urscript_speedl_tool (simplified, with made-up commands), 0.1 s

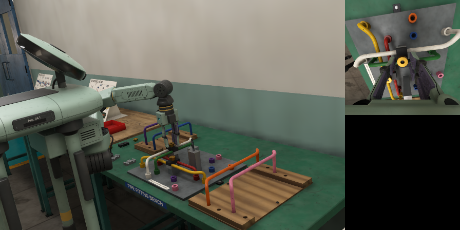R -79 538 1490, 0 100 0, 86 0 52, 34. Base. Camera 652, -4 27 96, 99 13 0

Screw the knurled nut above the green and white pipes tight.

speedl(in_tool([0.000, 0.000, 0.000, -0.01, -0.01, -0.15]), a=5)
rq_move(212)
set_base([0.000, 0.000, 0.00])
